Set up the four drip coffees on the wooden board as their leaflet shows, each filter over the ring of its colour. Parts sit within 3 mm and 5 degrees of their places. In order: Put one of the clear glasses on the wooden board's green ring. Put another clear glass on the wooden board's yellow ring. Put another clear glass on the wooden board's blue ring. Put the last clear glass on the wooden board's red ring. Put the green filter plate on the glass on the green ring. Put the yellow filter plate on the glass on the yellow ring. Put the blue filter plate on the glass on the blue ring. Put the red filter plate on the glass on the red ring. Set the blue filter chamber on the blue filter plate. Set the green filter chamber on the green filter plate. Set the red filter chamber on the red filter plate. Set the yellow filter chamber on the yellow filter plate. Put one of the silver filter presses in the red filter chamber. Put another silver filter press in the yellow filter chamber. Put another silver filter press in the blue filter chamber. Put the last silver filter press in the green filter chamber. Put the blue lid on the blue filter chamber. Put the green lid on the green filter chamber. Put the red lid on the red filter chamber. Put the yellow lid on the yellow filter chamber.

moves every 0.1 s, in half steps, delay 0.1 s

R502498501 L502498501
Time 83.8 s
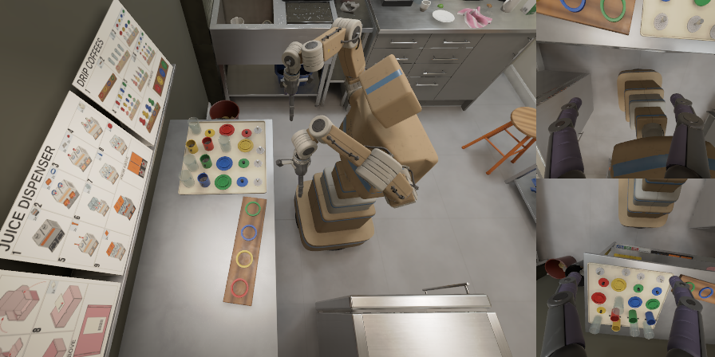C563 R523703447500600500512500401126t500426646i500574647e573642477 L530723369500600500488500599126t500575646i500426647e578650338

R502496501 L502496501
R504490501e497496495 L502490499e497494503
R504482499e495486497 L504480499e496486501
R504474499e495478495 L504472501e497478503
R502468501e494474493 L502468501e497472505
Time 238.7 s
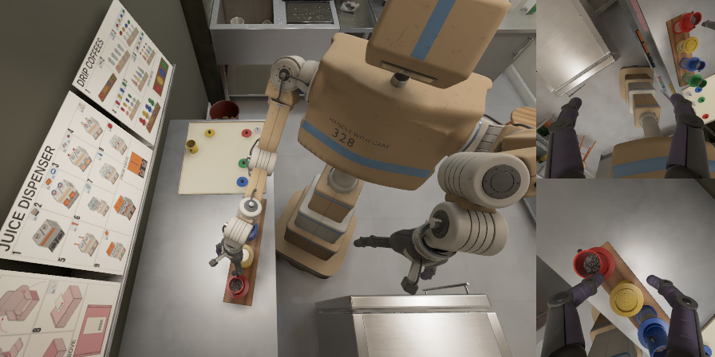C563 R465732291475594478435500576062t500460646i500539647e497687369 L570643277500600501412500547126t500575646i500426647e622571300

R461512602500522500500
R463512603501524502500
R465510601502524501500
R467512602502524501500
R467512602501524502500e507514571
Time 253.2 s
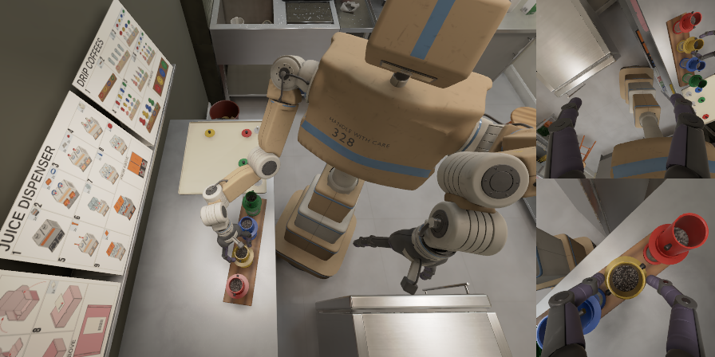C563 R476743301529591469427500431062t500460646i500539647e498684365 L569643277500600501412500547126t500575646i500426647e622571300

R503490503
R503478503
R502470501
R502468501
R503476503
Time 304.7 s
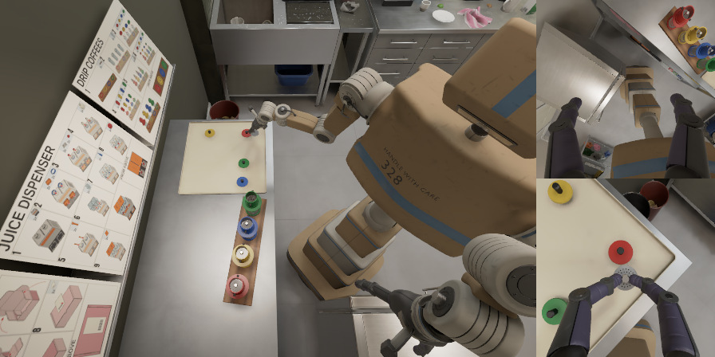C563 R483760458471591531572499570009t500487646i500512646e560697410 L562643250500600500438500578126t500575646i500426647e619571249

R486464402500478500500
R486464402500478500500
R487464404498476501500
R486462402498474501500
R488462402498476501500
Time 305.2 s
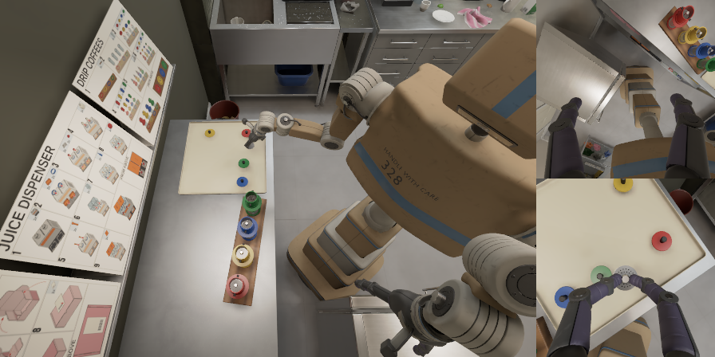C563 R479750431464590524554500584009t500487646i500512646e566699404 L562643250500600500438500578126t500575646i500426647e619571249

R490462401498476501500
R493462403499474498500
R496462402499474498500
R498462401498474501500
R502462400498474501500
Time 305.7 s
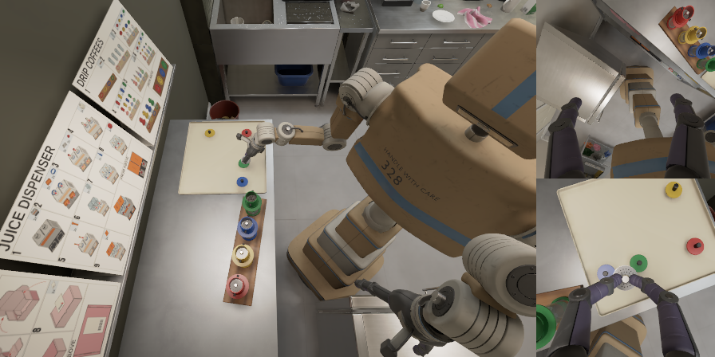C563 R476740404460591515533499594009t500487646i500512646e566699403 L562643250500600500438500578126t500575646i500426647e619571249

R507462403498472501500
R512462404500472500500
R518462404500472500500e483502476
R520464406498472501500e486504464
R524468411498474499500
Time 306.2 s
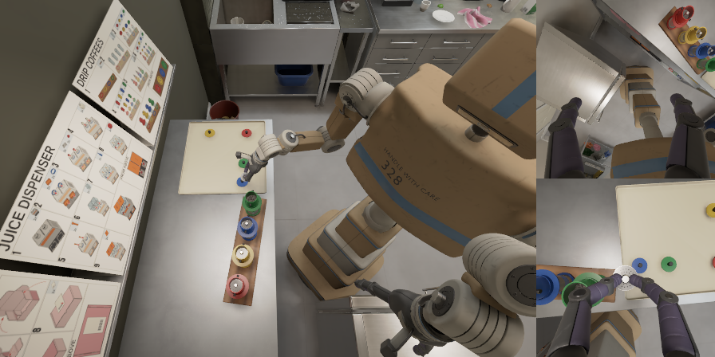C563 R479731377458590504508499600009t500487646i500512646e563700401 L562643250500600500438500578126t500575646i500426647e619571249

R527474416498474499500
R526490433498478501500
R523506448500482500500
R515514471
R509516487498496499500
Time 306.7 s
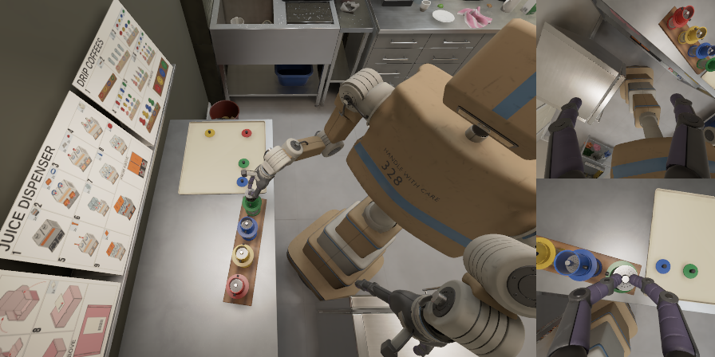C563 R485728358458591496488499599009t500487646i500512646e561700397 L562643249500600500438500578126t500575646i500426647e619571249

R503510497
R502502499500498500500
hold
hold
hold
hold
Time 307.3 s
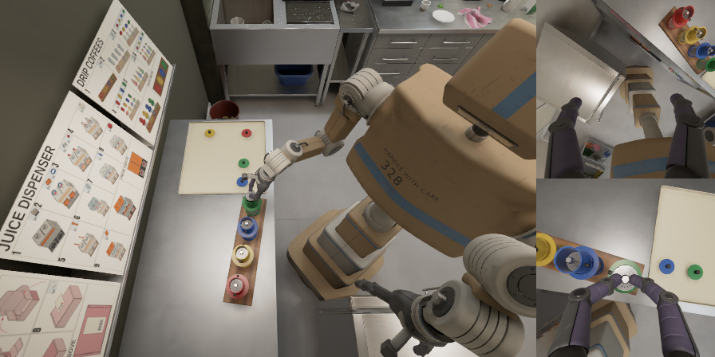C563 R485731357458591494486500599009t500487646i500512646e561700397 L562643250500600500438500578126t500575646i500426647e619571249

hold
R504506501
R504516501
R502522499
R502522499
R502518501
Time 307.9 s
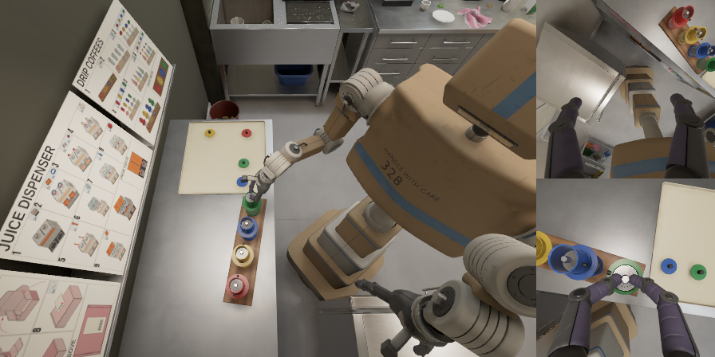C563 R485735357458591495486500599009t500487646i500512646e561700400 L562643250500600500438500578126t500575646i500426647e619571249

R502514501
R504510501498500501500
R504504499
R502500499
R502498499
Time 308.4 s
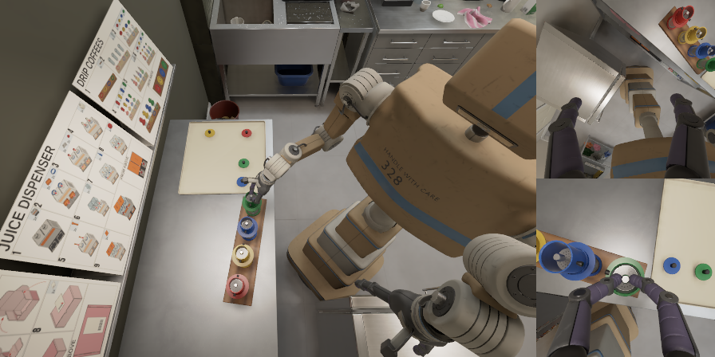C563 R485738357458591494486500599009t500487646i500512646e561699403 L562643250500600500438500578126t500575646i500426647e619571249

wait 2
Rt500504498i500495498
Rt500501499i500498499
Rt500499500i500501500
Rt500498500i500502500
hold
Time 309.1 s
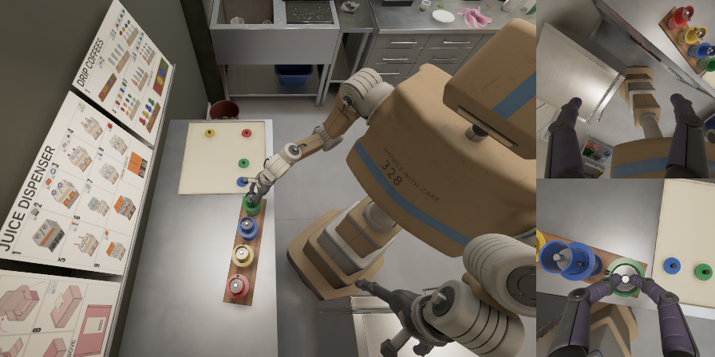C563 R485738357458591494486500599010t500486646i500513646e561699403 L562643250500600500438500578126t500575646i500426647e619571249

hold
hold
hold
R502482501t500494500i500506500
R501468504
